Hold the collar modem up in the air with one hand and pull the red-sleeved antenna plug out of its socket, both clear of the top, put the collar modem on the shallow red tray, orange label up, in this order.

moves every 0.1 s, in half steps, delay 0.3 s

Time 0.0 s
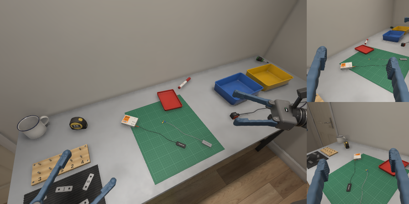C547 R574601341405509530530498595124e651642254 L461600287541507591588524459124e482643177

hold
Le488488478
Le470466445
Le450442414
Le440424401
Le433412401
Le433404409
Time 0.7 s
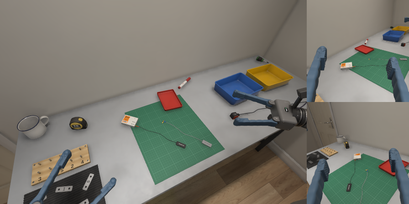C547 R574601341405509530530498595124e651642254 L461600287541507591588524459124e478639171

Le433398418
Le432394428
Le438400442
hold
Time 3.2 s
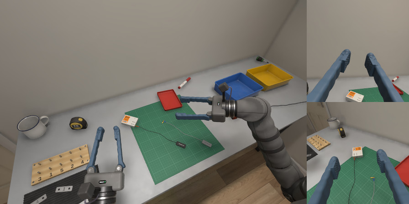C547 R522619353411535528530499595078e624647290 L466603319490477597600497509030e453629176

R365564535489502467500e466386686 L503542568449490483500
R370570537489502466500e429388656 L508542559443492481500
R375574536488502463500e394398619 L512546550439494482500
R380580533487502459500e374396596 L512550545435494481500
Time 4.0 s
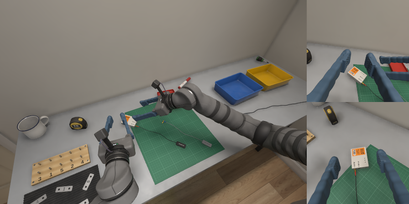C547 R479639363429566523530500595078e600620332 L467616338479531593596489526030e440628215

L502518513483500495500
hold
hold
R499500502
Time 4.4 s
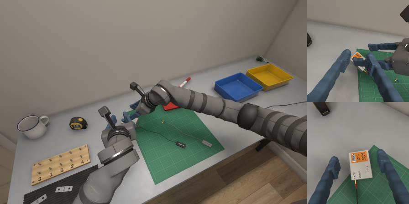C547 R470648366440578519531500595078e589609338 L467622343481553582595489529030e442628228

hold
R498504501
R491520503e491494502
R481538507e483492501
R474550509e479488502
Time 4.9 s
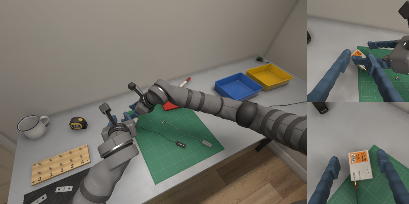C547 R470649366441579519531500595078e589609338 L468623344481555581595489530030e442628229

R472552509e475488499
R475548507
R479540508
R486528506
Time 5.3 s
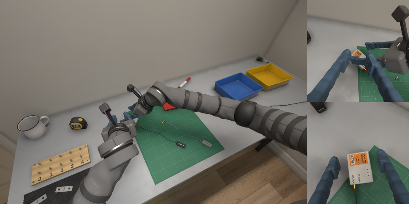C547 R467654367441579519531500595078e586608338 L468623344481555581595489530030e442628229

hold
hold
R500502500500500500464
hold
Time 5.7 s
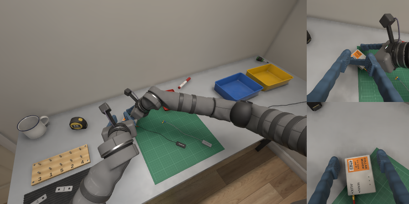C547 R463660368441579519531500595078e583608337 L468623344481555581595489530030e442628229

hold
hold
hold
hold
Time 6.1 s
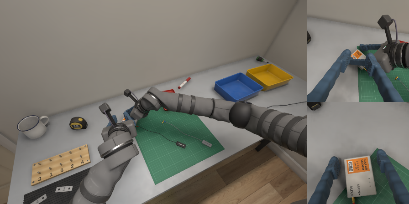C547 R463661368441579519531500595072e583608337 L468623344481555581595489530030e442628229

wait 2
R512480501
R524460503498504499500
R536450504490514497500
R543452504482524497500e529470527
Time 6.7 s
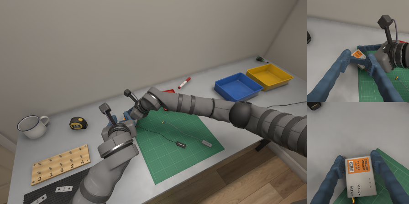C547 R463661368441579519531501595053e583608337 L468623344481555581595489530030e442628229

R543464504474534496500e525466528
R543472504472538496500 L502502499
R542478506470540495500 L518506501499494498500
R541480504470540495500e514474517 L536510504499490498500
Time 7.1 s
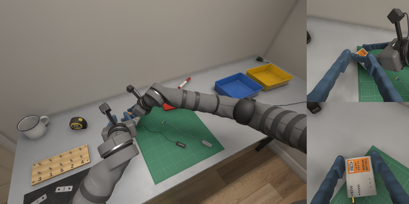C547 R469654369443580519538505592053e588604341 L468623344481555581595489530030e442628228

R540482506470540495500e515470519 L553514510497484497500
R541482504470540495500e515470519 L562516510497482497500
R539484503470540495500 L566518511497480497500
R539482503470540495500 L566518509497480495500
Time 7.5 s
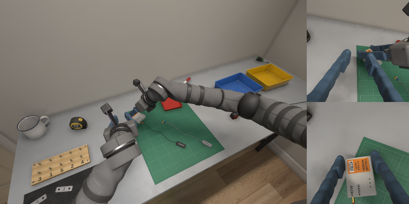C547 R476650370449584518559519578053e591600344 L472624344479556580593488533030e447631232

R539484503470542495500 L568518510495480494500
R539482503470540495500 L566518509495480494500
R535484502472538496500 L568518510495480496500
R530486503474534496500 L566518509497480497500
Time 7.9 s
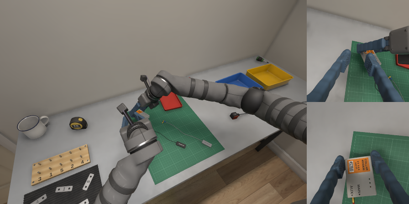C547 R481648370454588515573528562053e593597345 L481627345473558577590487542030e461637240

R524490503480526498500 L560514507497482497500
R518492503486518498500 L550512506499486498500
L532508503
hold
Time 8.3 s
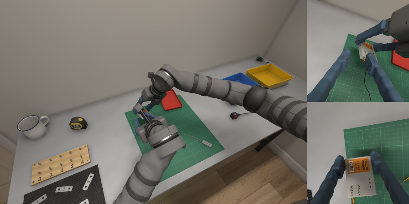C547 R487645371458590510584534541053e595596346 L491629347466560572584486552030e476641247

hold
hold
hold
L495510515496500499488
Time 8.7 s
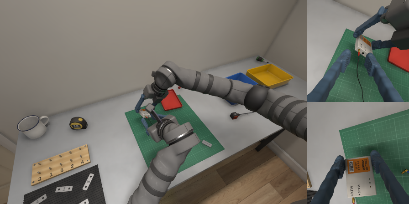C547 R488644371459591509587535535053e595596346 L496631347463561570582485556030e481642248

L490520528495500496500
L486524533
L487522530497500497500
L489516522
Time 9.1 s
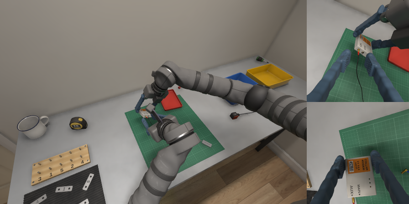C547 R488644371460591509587535535053e595596346 L496632349464562569582485556030e481642249

L490514518
L492510512
hold
hold
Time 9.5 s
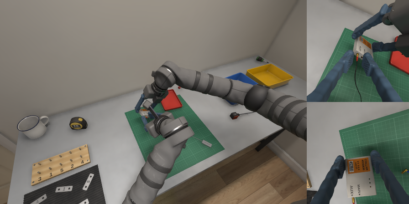C547 R488644371460591509587535535053e595596346 L494635353464564568581485556018e479640251

L500500500500500500482
hold
hold
hold
hold
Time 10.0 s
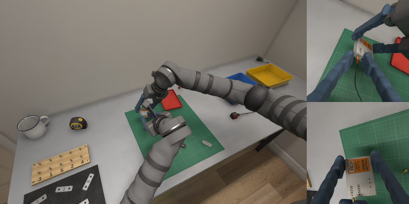C547 R488644371460591509587535535053e595596346 L493636354464564568581485556018e478640251

hold
L500500500
hold
hold
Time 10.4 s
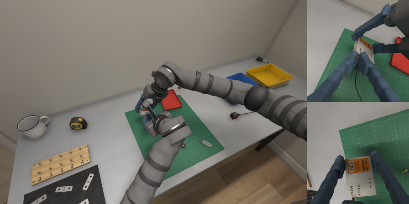C547 R488644371459591509587535535053e595596346 L493636354464564568581485556001e478640251

L504498495
L507494490
L511492484
L514488479
L516486473
L517486472
L513488479
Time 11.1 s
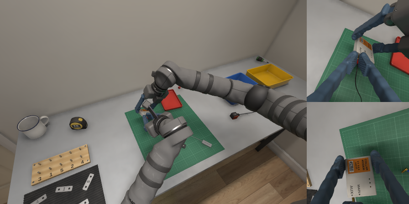C547 R488644371459591508587535535053e596596346 L494635352464563569581485556001e479641250

hold
hold
hold
hold
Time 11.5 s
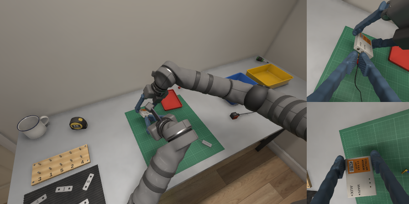C547 R488644371460591509587535535053e595596346 L497633349464564569581485556001e482642249

R517500520507498498500 L487522509496498501500
R535500544516494496500 L476542518489496503500
R561500574528490496500 L461566526482492503500
R578502596537488494500 L455578531478492504500
R592500613542486494500 L451584531479492502500
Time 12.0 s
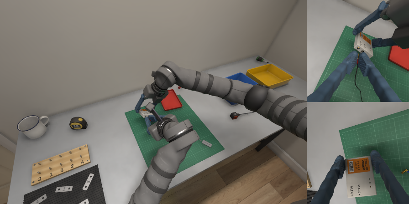C547 R489644372460591510587534536053e597595347 L496634349464564568581486557001e482642249

R596500618546486493500 L451584531479492502500
R600500621546484493500 L459574525482492503500
R598500621546484493500 L472560519487494502500
R595506616544486492500 L482548511
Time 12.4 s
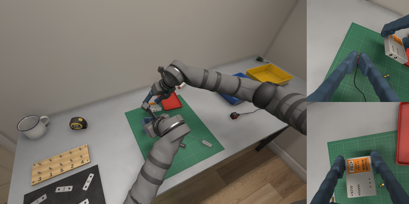C547 R501645387461589524585524547053e608593349 L489646354460570558579494562001e480640252

R585514602540488493500 L489540507496498501500
R561528574531492495500 L495538503
R537540544520494497500 L498534501
R517536520 L498526499
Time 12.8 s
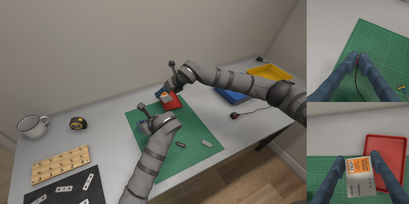C547 R516645405462582542581508558053e620593349 L484656357457574552577500564001e478639253

hold
hold
hold
hold
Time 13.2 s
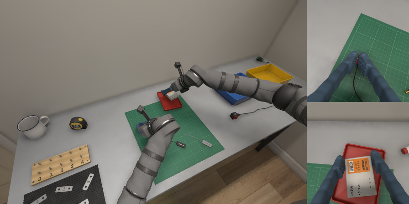C547 R522650413462578550579500561053e624596347 L484661357457574551576500565001e477639253

R499520498
R497538497
R497550497
R496546499499498502500
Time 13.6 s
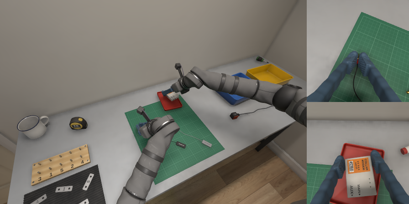C547 R523652413462578550579500561053e624596347 L484661357457574551576500564001e477639253

R498534499
R500522500500498500510 L502500501500500500519
R501510498500500500500
hold
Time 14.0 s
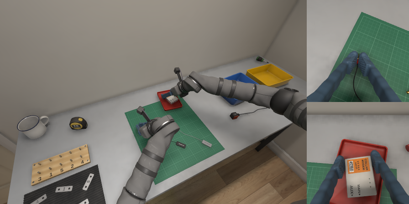C547 R522659413461578549579500561053e623600345 L484661357457574551576500564001e477639253

hold
hold
L500500500
hold
